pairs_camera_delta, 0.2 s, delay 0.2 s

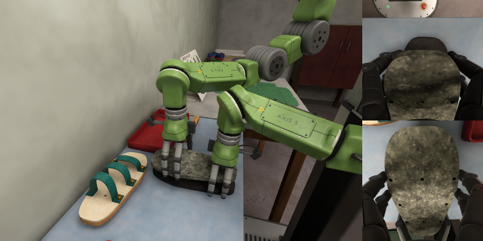R -8 120 594, 4 89 46, 30 -45 84, 110, tips 18 -63 147, 18 63 147, -18 65 147, -18 -65 147. L 116 182 583, -5 88 48, -30 44 -85, 69, tips 18 47 146, 18 -38 145, -18 -45 147, -18 52 147. Base. Camera 1224, 2 -88 -47

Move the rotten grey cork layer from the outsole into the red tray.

R: position x=-1 y=+0 z=+0 rotation rx=+0.0 ry=+0.0 rz=-0.1 grip=-15 thumb thumb_x=+0 thumb_y=+30 thumb_z=+1 index index_x=+2 index_y=-52 index_z=-3 middle middle_x=+2 middle_y=-47 middle_z=-1 ring ring_x=+2 ring_y=+48 ring_z=-1 | L: position x=+0 y=-1 z=-2 rotation rx=+0.1 ry=-0.1 rz=-0.1 grip=+5 thumb thumb_x=+0 thumb_y=+3 thumb_z=+0 index index_x=+0 index_y=-3 index_z=+0 middle middle_x=+0 middle_y=-3 middle_z=+0 ring ring_x=+0 ring_y=+2 ring_z=+0 | base forward=+0 left=+0 turn_left=+0.0
